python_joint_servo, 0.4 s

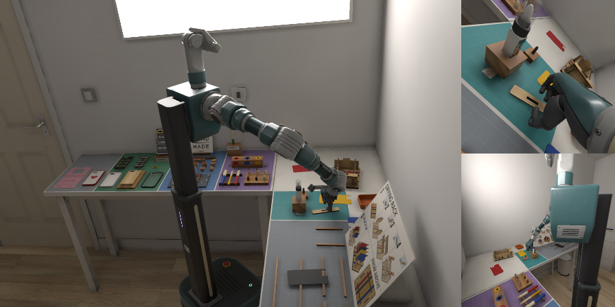R joints 23 84 -70 79 149 -40 -109, 345 -460 21, 0 -1 -100, 54 84 -1, 20, tips 17 22 106, 17 72 108, 7 44 74, -10 40 66, -22 39 60. Torso joints 804. Base. Camera -796 -1478 1115, 49 74 -46, 80 -59 -11
arm.servo_j([0.395, 1.461, -1.222, 1.378, 2.608, -0.696, -1.901])
arm.gripper.move(0.020)
arm.move_thumb(0.017, 0.022, 0.106)
arm.move_index(0.017, 0.072, 0.108)
arm.move_middle(0.007, 0.044, 0.074)
arm.move_ring(-0.010, 0.040, 0.066)
arm.move_little(-0.022, 0.039, 0.060)
torso.move(0.804)
base.move(0.000, 0.000, 0.000)

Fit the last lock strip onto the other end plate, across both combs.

arm.servo_j([0.368, 1.396, -1.216, 1.311, 2.637, -0.694, -1.957])
arm.move_middle(0.007, 0.043, 0.073)
